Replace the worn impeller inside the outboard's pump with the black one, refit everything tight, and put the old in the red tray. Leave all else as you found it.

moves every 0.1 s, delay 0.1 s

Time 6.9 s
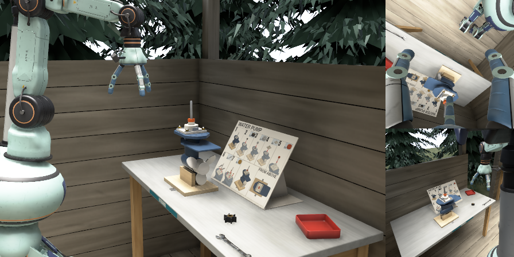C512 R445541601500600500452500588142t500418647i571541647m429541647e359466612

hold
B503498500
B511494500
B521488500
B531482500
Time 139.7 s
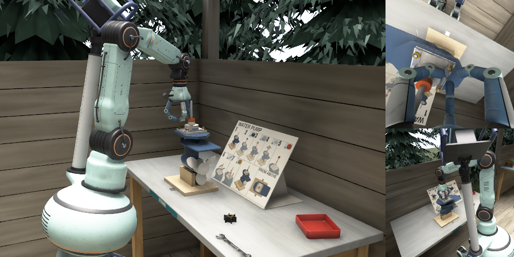C512 R481581673499600500464500593022t500481632i517510632m484510633e434494604

R500502500
R500502500
R500502500
hold
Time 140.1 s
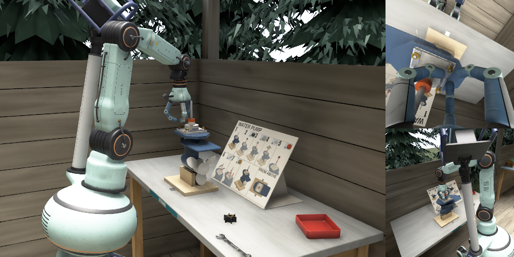C512 R481582673499600500464500593022t500481632i517510632m484510633e434494604

R500501500
R500502500
hold
hold
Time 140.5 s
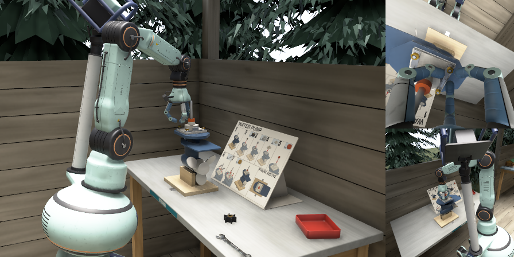C512 R482583673499600500464500593022t500481632i517510632m484510633e434494604

R500501499
hold
hold
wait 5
R500505501500492499500
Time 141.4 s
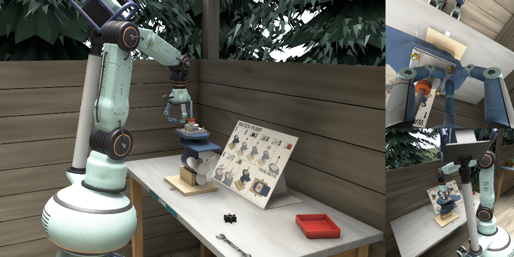C512 R482583673499600500464500593022t500481632i517510632m484510633e434494604

R500510501500486499500
R500512501500488500500
R500512500500493500500
R500508499
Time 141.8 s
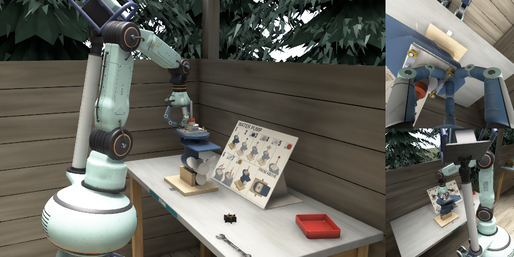C512 R481587673500600500449500586021t500482632i517510632m484510633e435494605

R501505501t500499501
Rt500499501
hold
Rt500505501i496498500m504497500
Rt500505500
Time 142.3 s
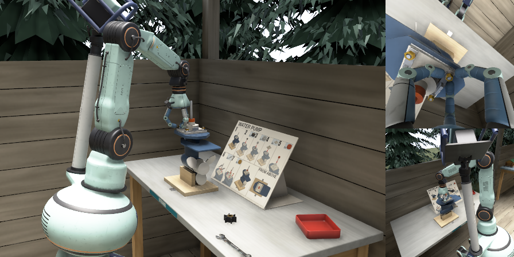C512 R481588673500600500449500586022t500481633i517510632m484510633e435494606

Rt500505500i496498500m505497500
Rt500505500i496497500m505497500
Ri496497500m505497500
Rt500499499i496497500m500500499
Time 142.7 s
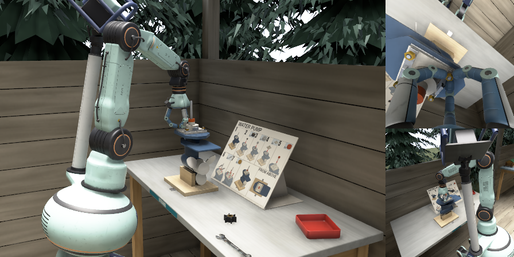C512 R481589673500600500449500586012t500486633i512507633m488507633e435494606

Rt500502498i498499498m503498497
Rt500505497i495498496m507496495
Rt500508495i493496493m510495493
Ri492495494m510495493
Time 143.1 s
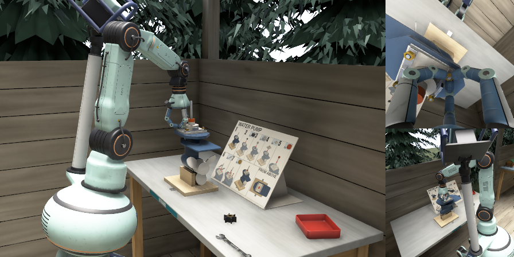C512 R481589673500600500449500586009t500487633i510506632m489506633e435494606

hold
R501496500
R501493500t500506497
R501491500
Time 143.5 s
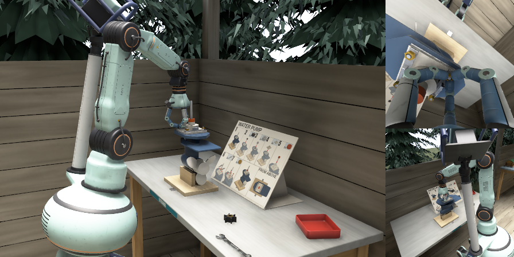C512 R481588673500600500449500586008t500488632i510506631m490506632e435494605

R500490502t500504498i495497497m507496496
R493488511
R485488523
R478492538
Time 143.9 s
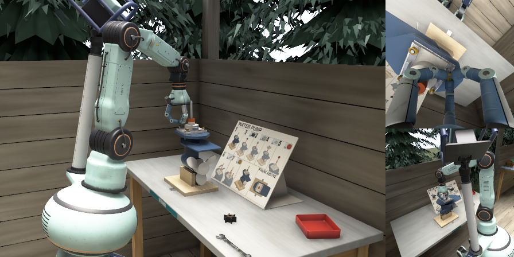C512 R480584675500600500449500586008t500488633i510506632m490506633e435494605

R473499548
R473516551t500505496i494496495m508495494
R476533549t500506496i493496495m509494494
R483547540i492496495m509494493
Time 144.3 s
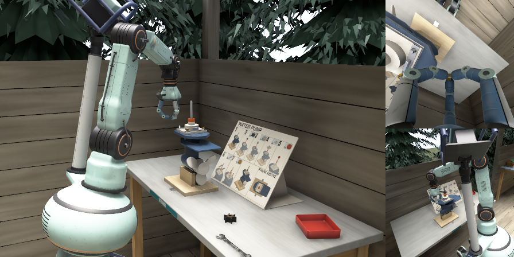C512 R469584693501600499449501586008t500488632i510506632m490506633e441496615

R488557532
R493562523
R497565516i493495495
R499567510
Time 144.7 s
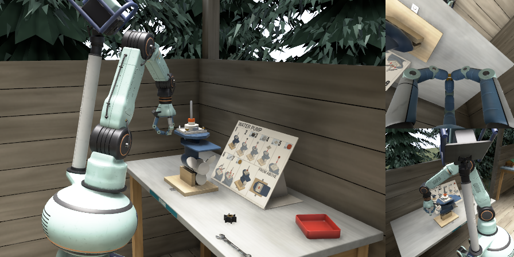C512 R463607708500600499449501586008t500488632i510506632m490505632e446502634

R501568505
R504565501
R504563498
R503550498
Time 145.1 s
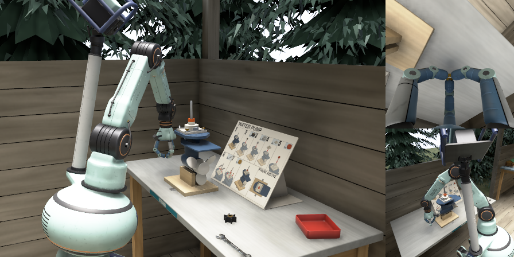C512 R463636711500600499449501586008t500488632i510506632m490505632e451512651

R502538498
R501524498
R501513499
R500506499t500505497i494496496m508496495
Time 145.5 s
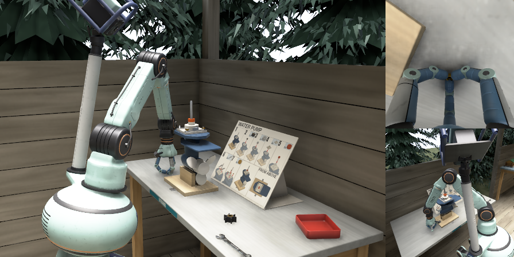C512 R464653711500600500449500586008t500488632i510506632m490505632e455521660

Rt500504498i495497497m506497497
Rt500505498i494496496m507496496
Rt500505497i493496495m508496495
Rt500504498i494497496m507497496
R500502500t500501499i498499499m502499499
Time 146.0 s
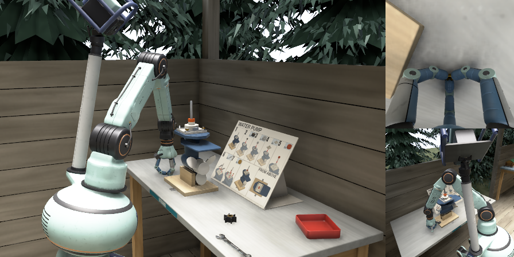C512 R464654711500600500449500586008t500488632i510506632m490505632e455521660

Rt500499500i501500500m499500500
Rt500497500i503501500m497502500
Rt500495500i505503500m496503500
Rt500494501i506503501m494504501
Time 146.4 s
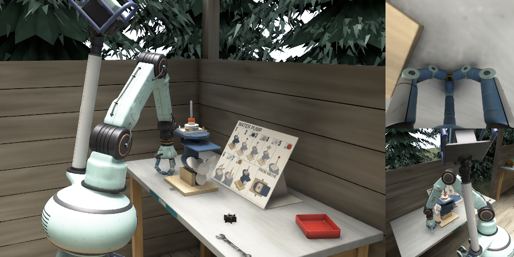C512 R464655711500600500449500586011t500486632i511506631m489506632e455521660

Rt500494501i506504501m494504501
Rt500494502i505503502m494504502
Ri504503502
R500500499
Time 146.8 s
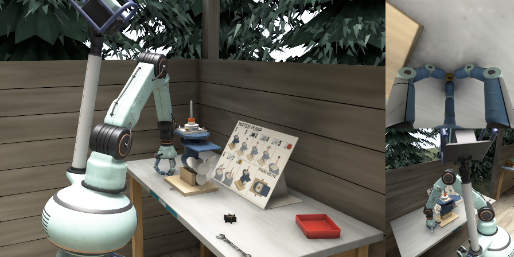C512 R464655711500600500449500586022t500481631i516509631m484509631e455521660

R500498499t500499501
Rt500503499i498499499m502499499
Rt500506498i494496497m506496497
Rt500508496i491494494m509494494
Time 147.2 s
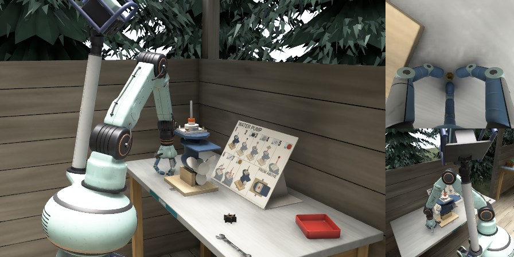C512 R464654711500600500449500586027t500479632i518511633m481511633e455521660

Rt500500501i499500500m501500500
R500499500t500497502i503502503m497502503
R500494500
R501487500
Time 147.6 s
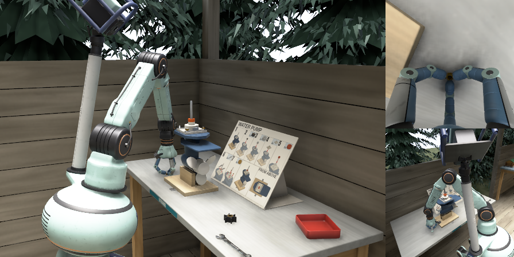C512 R464654710500600500449500586017t500483632i514508631m486508631e455521660

R503478502500503500500
R505469505500507500500
R507457506500512500500
R510447506500516500500
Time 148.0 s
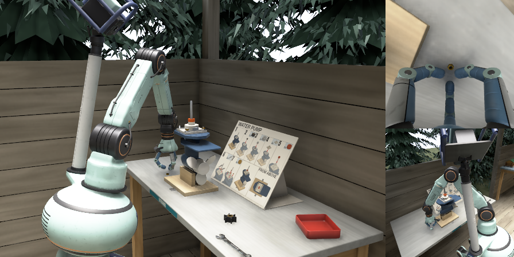C512 R465645711500600500453500588022t500481633i516510633m484510633e453516655

R512443503500521500500
R513441501500525500500
R515441497500530500500
R517443492499534500500
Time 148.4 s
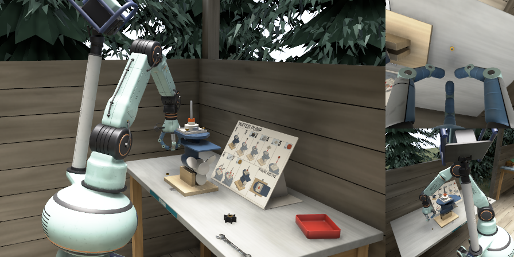C512 R470620713500600501482499598022t500481633i516510633m484510633e450508643

R520445486499540500500
R522451480500544500500
R523459475500546500500
R523465471500547500500
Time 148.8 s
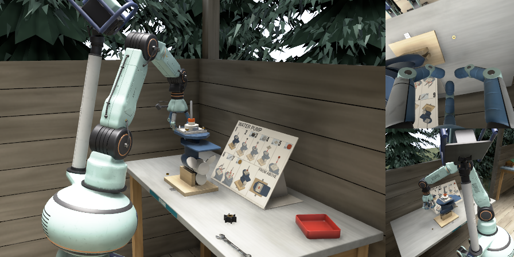C512 R479596707500600500540499592022t500481633i516510633m484510633e448502631

R525474467500547500500
R525481464499546500500
R526489464499542500500
R524496468499535500500
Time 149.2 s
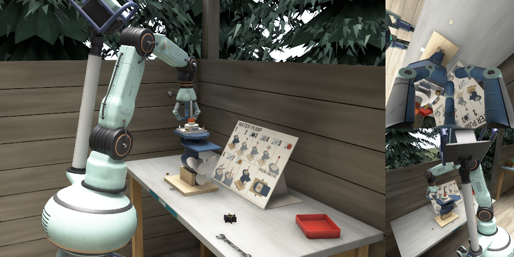C512 R491583691500600500593500536022t500481633i516510633m484510633e445498619

R519500475499526499500
R513501483500516499500
R506501491500508499500
hold
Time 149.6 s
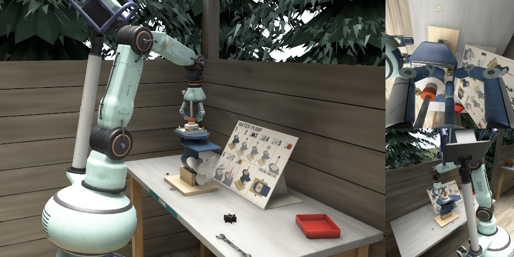C512 R499583681500600501600500502022t500481633i516510633m484510633e444497617

R500500500
hold
hold
R500507500500499501500
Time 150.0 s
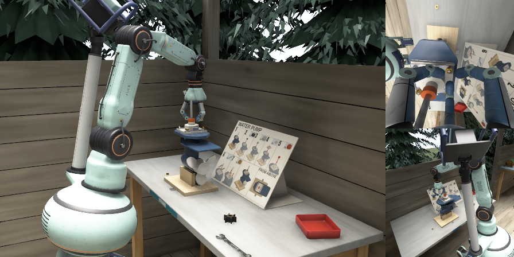C512 R499583681501600500600499501022t500481633i516510633m484510633e444497617

R499513500
R500513500
R500510500
R500506499
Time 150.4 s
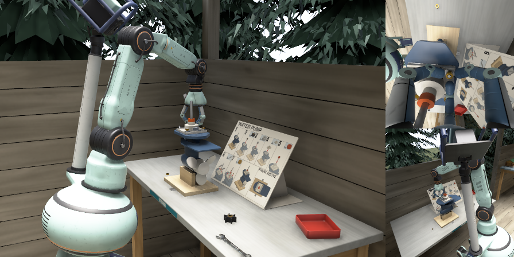C512 R499588681500600500600500502022t500481633i516510633m484510633e445497618

hold
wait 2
Rt500506500i496497500m504497500
hold
Rt500505500i495497500m505497500
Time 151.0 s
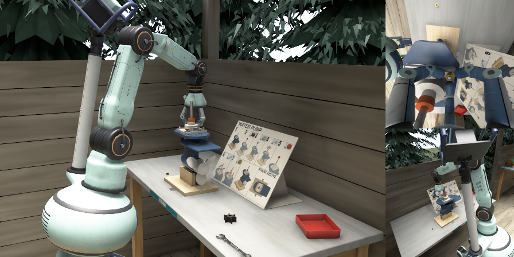C512 R499589681500600500600500502020t500482633i516509633m484509633e445497618

Rt500504500i495498500m505498500
Rt500499500i495498500m505498500
R500500500t500500499i499499499m501500499
Rt500503498i496497497m503498497
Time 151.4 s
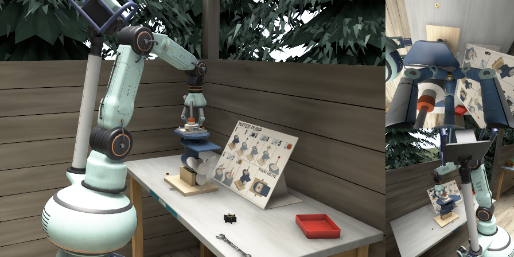C512 R498589681500600500600500502010t500487633i511507634m489506633e445497618

Rt500506496i493496494m507496494
Rt500508495i491495492m509495493
Rt500507496i491495493
R500498500t500504498i494497496m505497497
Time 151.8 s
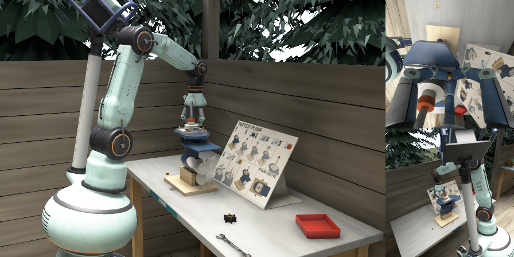C512 R498589681500600500600500502008t500487632i510506632m490506632e445497618

R500494500i495497497
R500491500
R500491500
R501490506
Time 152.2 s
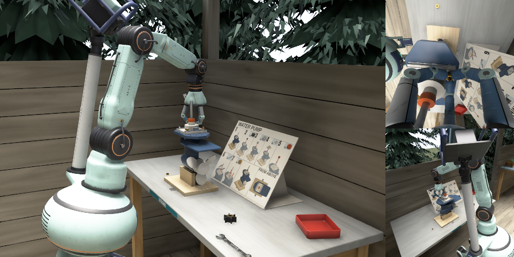C512 R498586681500600500600500502009t500487632i510506632m490506632e445497617

R503487516
R506492529
R507505543
R507520549t500505497i494496496m506496496
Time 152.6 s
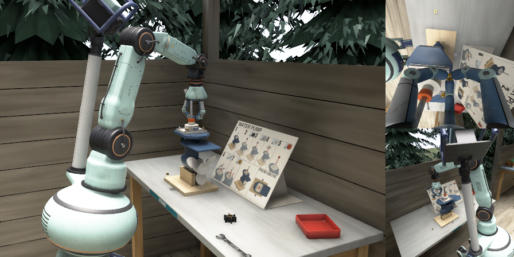C512 R500582688500600500600500502009t500487632i510506632m490506632e447499621

R505534545500500500500i493495495m507495495
R503545539t500506496i492495494m508495494
R502552531
R501556525
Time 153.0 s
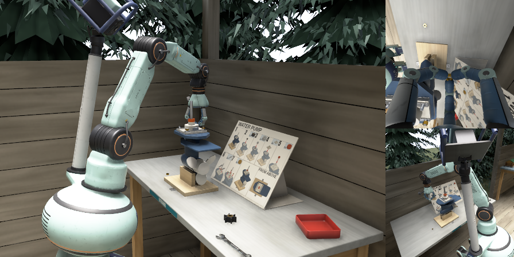C512 R502595707499600499600501502008t500488632i510506632m490505632e457507638

R500559520i492495495
R499561516
R499560512
R498560509
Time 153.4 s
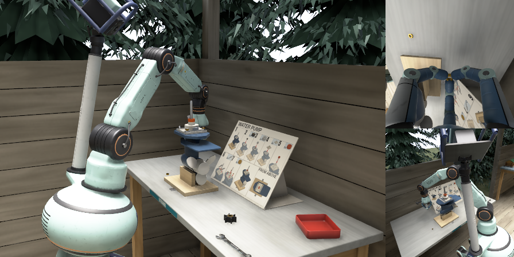C512 R502621717499600499600501502008t500488632i510506632m490505632e463518650

R498559506
R498553504
R498543502
R499530500
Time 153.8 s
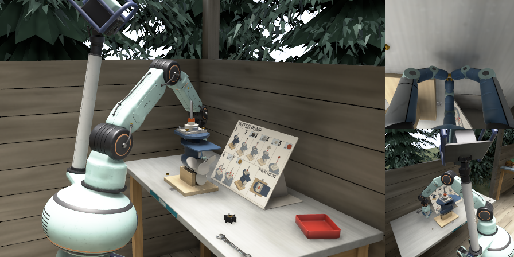C512 R501646720499600499600501502008t500488632i510506632m490505632e468529660

R500518499
R500508500t500505497i494495496m506496496
R500503500t500504498i495496497m505497497
Ri495496496m506497496
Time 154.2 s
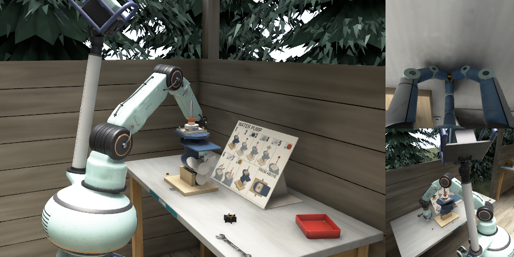C512 R501655720500600500600500502008t500488632i510506632m490505632e470534663

Rt500505497i494495496m507496496
Rt500506497i493495495m508496495
Rt500503499i496497498m504498498
Rt500499500i499500500m501500500
Rt500498500i502501500m498501500
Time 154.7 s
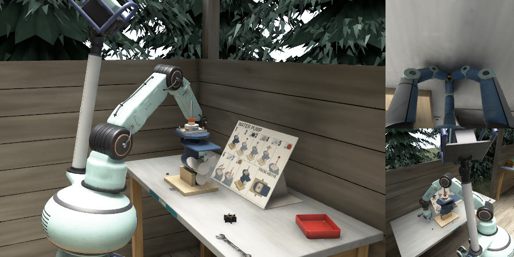C512 R501655720500600500600500502008t500488632i510506632m490506632e470534663

Rt500496500i504502500m496502500
Rt500494500i506503500m494503500
Rt500494501i506504501m494504501
Rt500494501i506504501m495504501
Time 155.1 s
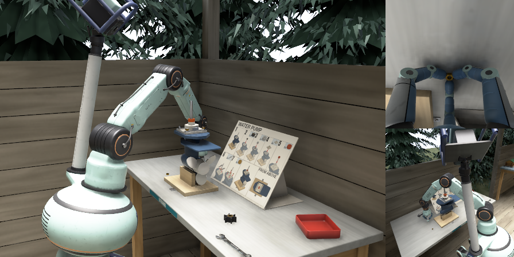C512 R501655720500600500600500502017t500483631i514508631m486508632e470534663

Rm496503501
R500500500t500497501i503502501
R500498500t500499501
Rt500503499i498499499m503499499
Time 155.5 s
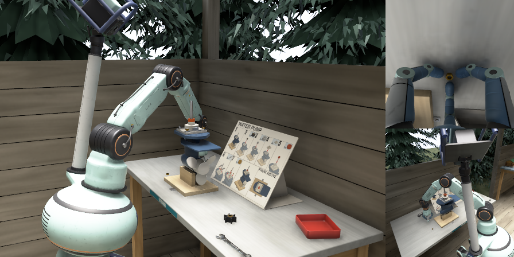C512 R501654720500600500600500502027t500479632i518511632m482511632e470534663

R500498499t500506498i494496497m507496497
Rt500508497i491494495m510494495
R500500500t500500501i500500501m500500501
Rt500497502i503502503m496502503
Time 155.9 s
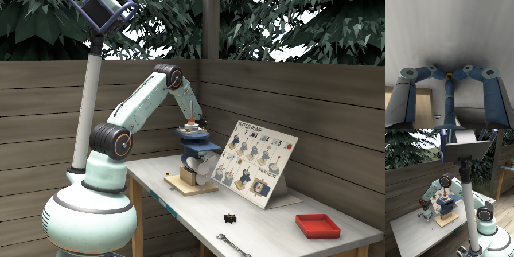C512 R501654720500600500600500502012t500485630i512507629m489507629e470533662

hold
R500499500
R500494500
R500487499
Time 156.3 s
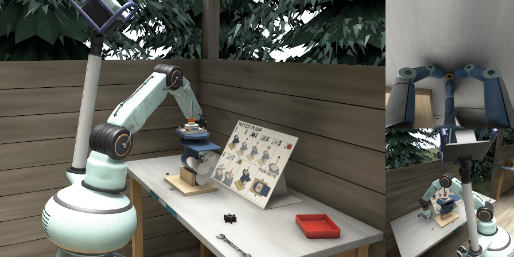C512 R501654720500600500600500502022t500481633i516509632m484509633e470533662

R504476495500501500500
R508466491500502500500
R512454485500505500500
R515444481500509500500
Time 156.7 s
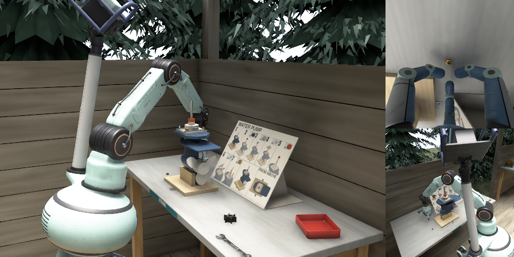C512 R504638716500600500600500498022t500481633i516509633m484509633e468524655

R516441479499513500500
R517442477499517500500
R517441473499523500500
R516443469499528501500
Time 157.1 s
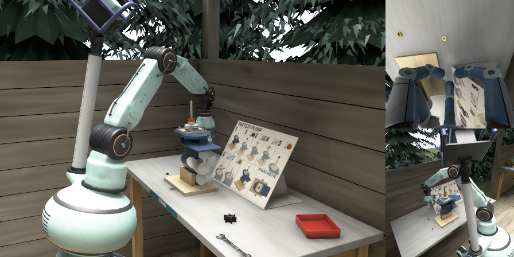C512 R510616708500600500597500478022t500481633i516509633m484509633e465516646

R514446465500534500500
R511451459500539500500
R504459451499543500500
R496467447499543500500
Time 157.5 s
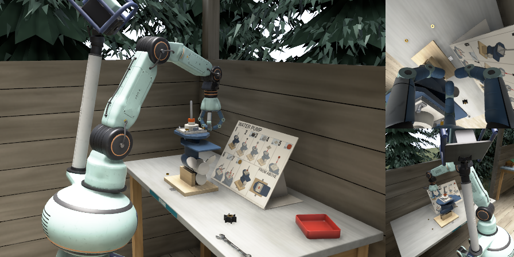C512 R516591688500600501566500425022t500481633i516509633m484509633e457504628

R487477447499533500500
R480486451499520500500
R481492462499509501500
R485496475
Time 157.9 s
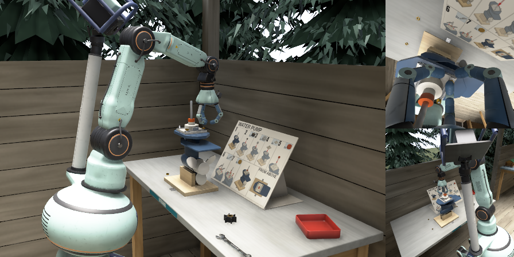C512 R510584669500600501537501407022t500481633i516509633m484509633e446498617

R493499489
R497500497499500500500
hold
R500500500
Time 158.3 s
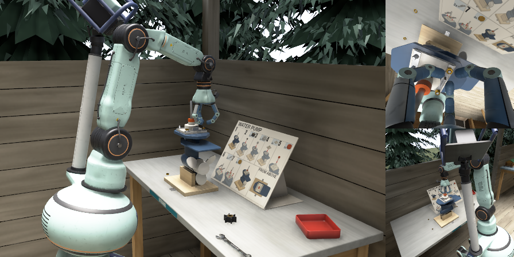C512 R507583664500600500536500407022t500481633i516509633m484509633e441496613

hold
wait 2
R500507500
R499513499500499500500
R500513499
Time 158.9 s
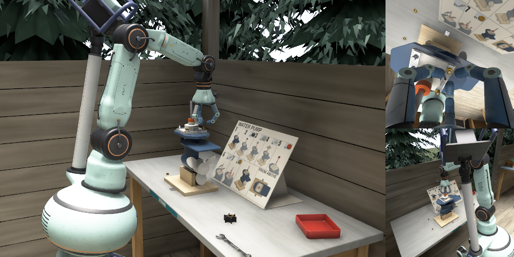C512 R507585664500600500536500407022t500481633i516509633m484509633e442496613

R500510500
R500506500
hold
hold
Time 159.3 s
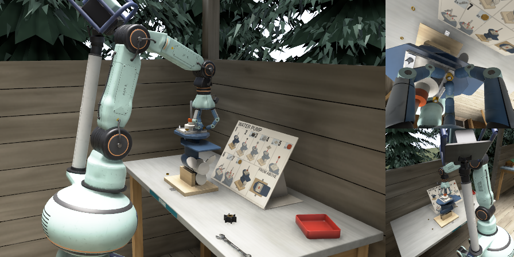C512 R507589664500600500537500407022t500481633i516509633m484509633e442496613

Rt500506500i496498500m504498500
hold
Rt500505500i496498500m505497500
Rt500504500i496497500m505497500
Rt500499500i496497500m505497500
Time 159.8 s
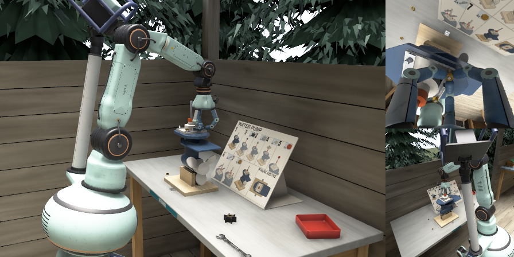C512 R507589664500600500537500407013t500486633i513508633m487507633e442496613

Ri495497500m500500499
Rt500502498i498499498m503498497
Rt500506496i495498495m506497495
Rt500507497i495498495m507496496
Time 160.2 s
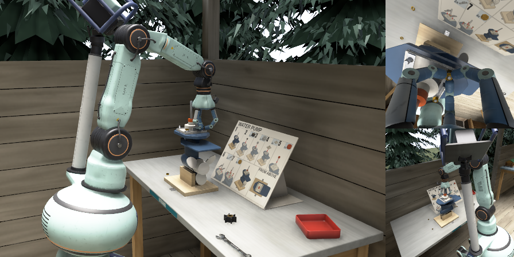C512 R507589664500600500537500407010t500485633i510505633m489506633e442496613

R500497500
R500493500
R500490500m506496496
R501490502t500504497
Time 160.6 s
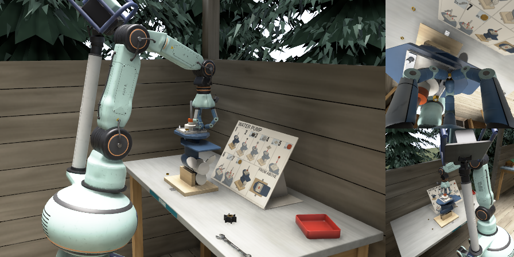C512 R507587664500600500537500407009t500488632i510506632m490506633e442496613

R507488509
R514485519
R517480533
R514476545
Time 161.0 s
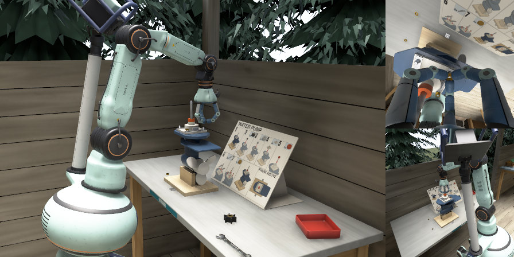C512 R510582668500600500537500407009t500488632i510506632m490506633e444497615

R500483553t500505497i494496496m507495495
R486495556i493495495m508494494
R475511553t500506496m508494493
R470525546
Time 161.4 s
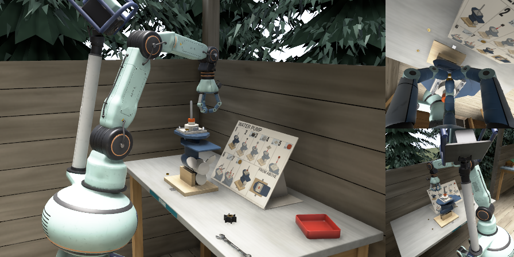C512 R509575693500600499537499407008t500488632i510506632m490506632e453502628

R468538538
R470547531i492496495m508495495
R473554524
R476557518
